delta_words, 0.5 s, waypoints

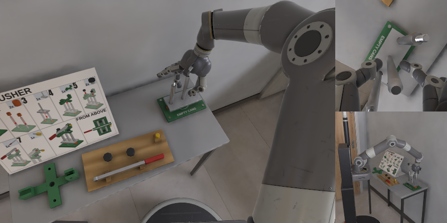R 119 671 494, -19 97 -16, -80 -5 59, 35, tips 0 -30 176, 30 116 164, 0 28 178, -30 115 165. Base. Camera 804, 6 87 49, 100 -7 0

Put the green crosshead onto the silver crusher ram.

R right 1 up 129 near 1 open 1t500499500i500509493m500501500r500510492 B500500500
